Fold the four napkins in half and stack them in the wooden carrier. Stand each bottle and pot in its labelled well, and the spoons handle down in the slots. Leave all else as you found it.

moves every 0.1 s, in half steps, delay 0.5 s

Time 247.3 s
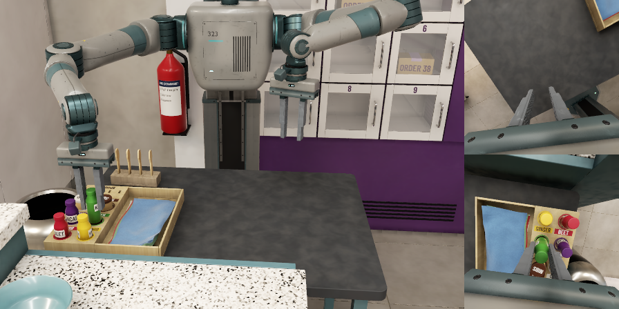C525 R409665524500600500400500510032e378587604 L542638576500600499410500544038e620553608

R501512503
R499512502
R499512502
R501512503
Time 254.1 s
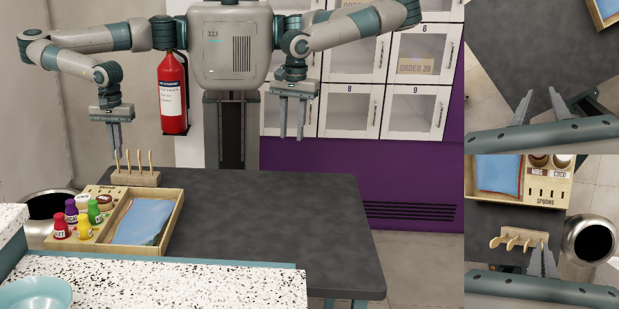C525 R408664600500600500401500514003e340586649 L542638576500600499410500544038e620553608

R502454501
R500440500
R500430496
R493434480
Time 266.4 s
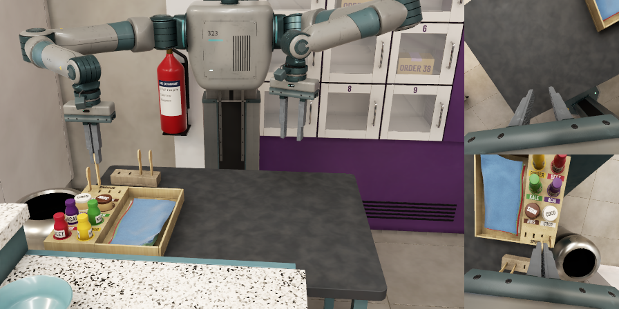C525 R402652566500600500400500509003e349581633 L542638576500600499410500544038e620553608

R503502503
R502504505
R502506505
R502506505
hold
R501504503
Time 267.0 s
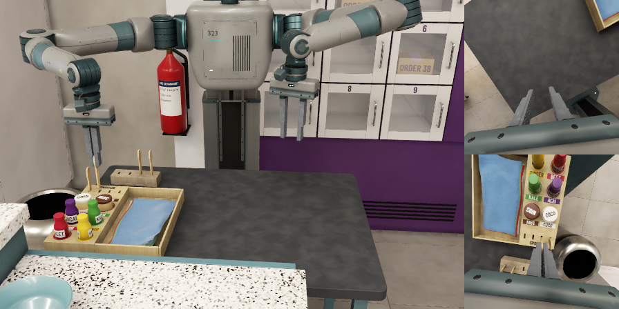C525 R401653565500600500400500509003e349582632 L542638576500600499410500544038e620553608

R502504501
R502504501
R501504503
R501504503
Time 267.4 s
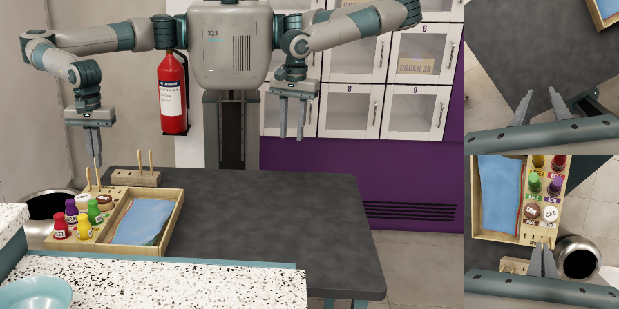C525 R402655566500600500400500509003e349583633 L542638576500600499410500544038e620553608

R501506503
R501508503
R502510501
R502512501
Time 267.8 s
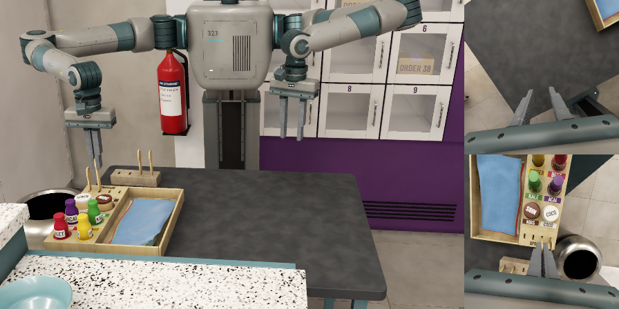C525 R402656566499600500400499509003e349583632 L542638576500600499410500544038e620553608

R502512501
R501514503
R501514503
R501512503e501500498
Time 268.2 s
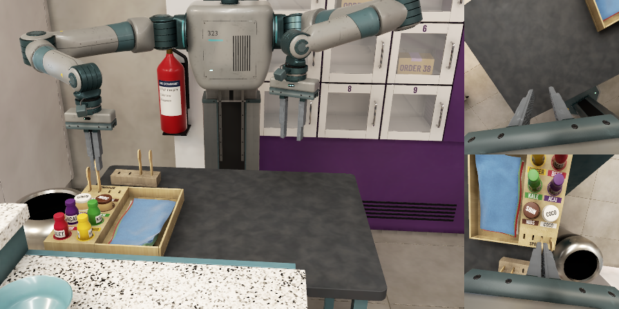C525 R402657566499600500400499509003e349584633 L542638576500600499410500544038e620553608

R501512503
R501510503
R501510503
R501508503
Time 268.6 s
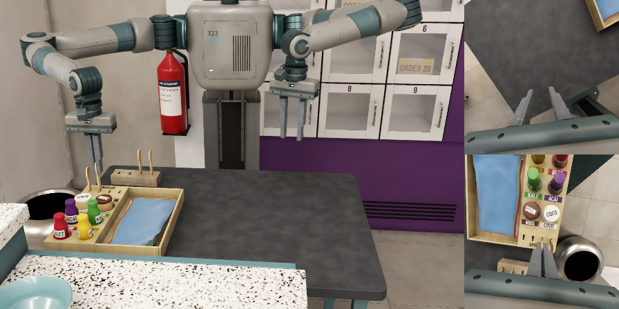C525 R402659566500600500400500509003e349585632 L542638576500600499410500544038e620553608

hold
R501504503
R502502501
R502502501
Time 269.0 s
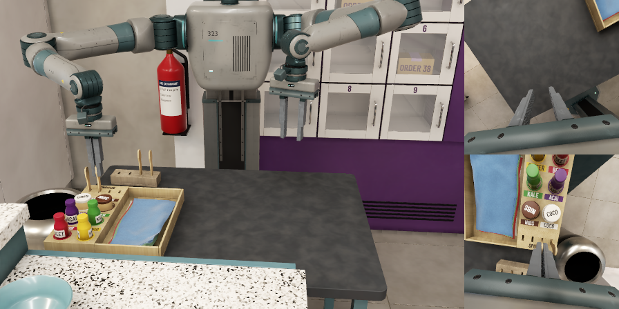C525 R402662566500600500400500509003e349585632 L542638576500600499410500544038e620553608

R502502501
R501502503
R501502503
R501502503
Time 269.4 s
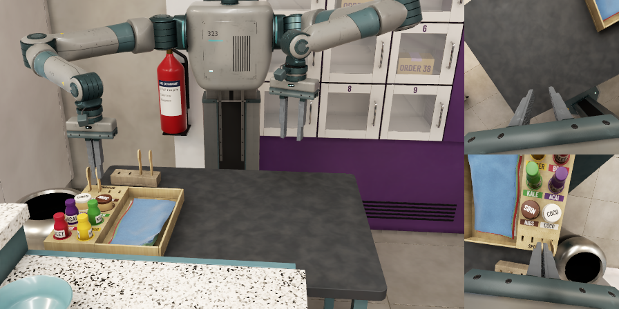C525 R402663566499600500400500509003e349586632 L542638576500600499410500544038e620553608

hold
R501498503
hold
hold
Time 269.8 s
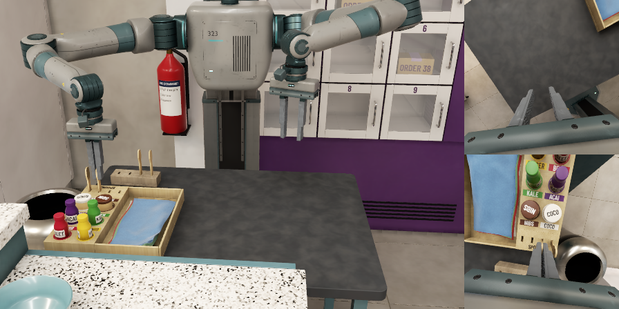C525 R402664566499600500400499509003e349586632 L542638576500600499410500544038e620553608

hold
hold
hold
hold
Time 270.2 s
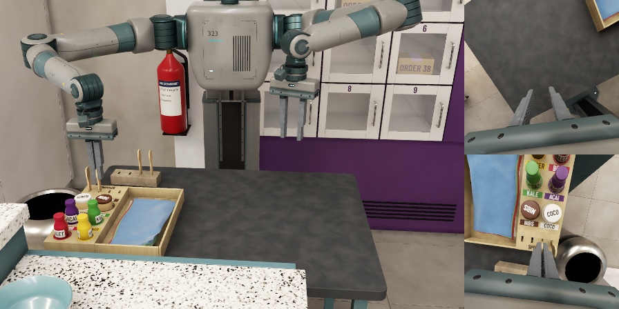C525 R402664566499600500400499509003e349586632 L542638576500600499410500544038e620553608

hold
R501498503501500498513
R501496503
R501490503
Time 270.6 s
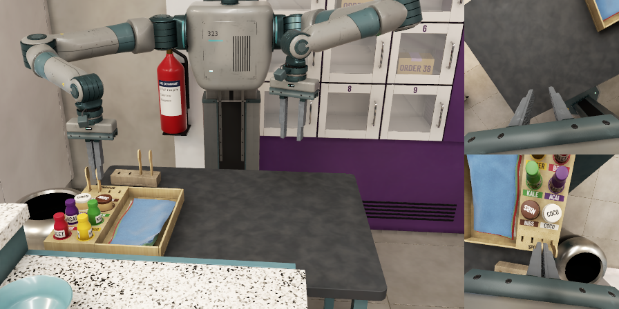C525 R402664566499600500400499509003e349586632 L542638576500600499410500544038e620553608

R502480501
R502466501
R501452503
R504436506
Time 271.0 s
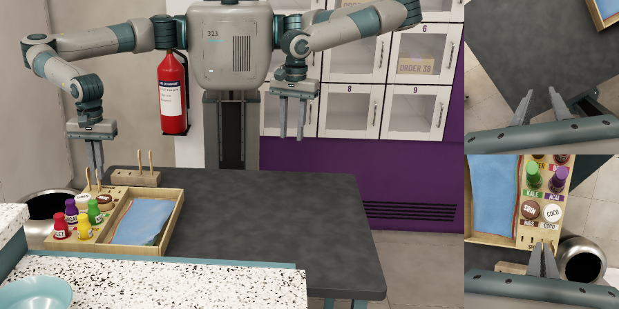C525 R402664566500600500400500509017e349586632 L542638576500600499410500544038e620553608

R509428514
R523438530
R537460549500502500500
R549482562
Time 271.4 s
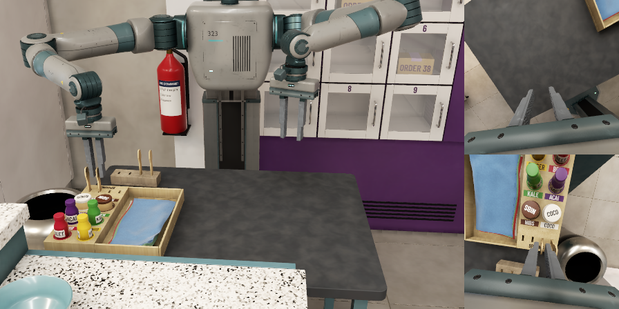C525 R402662566500600500400500509016e349585632 L542638576500600499410500544038e620553608

R552494570500504500500
R554500570e499494502
R553500572502504501500
R554500570
